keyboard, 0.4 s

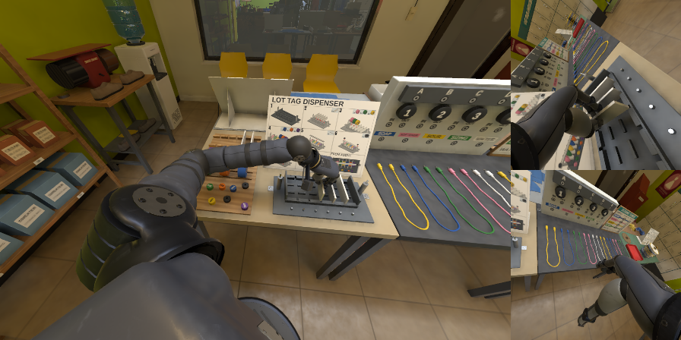R 525 177 70, 0 100 0, 72 0 69, 96, tips 15 -12 123, 21 106 124, 4 106 125, -13 107 122, -28 104 102. L 243 477 405, 11 96 27, -99 9 7, 0, tips 15 -38 123, 26 -51 125, 7 -53 125, -9 -40 59, -20 -37 55. Base. Head 46 45. Camera 542, 0 71 70, 100 0 0

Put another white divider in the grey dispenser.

L> f7 i1 q2 l1
